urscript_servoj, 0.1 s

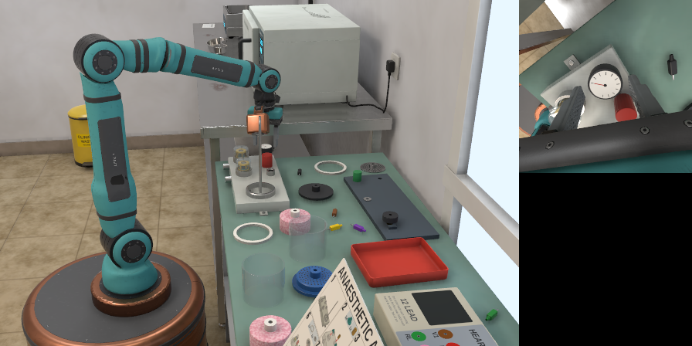R joints -36 -6 115 0 71 133, 478 306 94, 0 0 -100, 99 -12 0, 60. Base. Camera 685 -1605 849, -11 90 -41, 99 11 -1
servoj([-0.6333, -0.1082, 2.0119, -0.0016, 1.2312, 2.3217])
rq_move(115)
set_base([0.000, 0.000, 0.0000])

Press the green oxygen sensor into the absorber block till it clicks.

servoj([-0.5942, -0.0949, 1.9343, -0.0013, 1.2969, 2.2562])
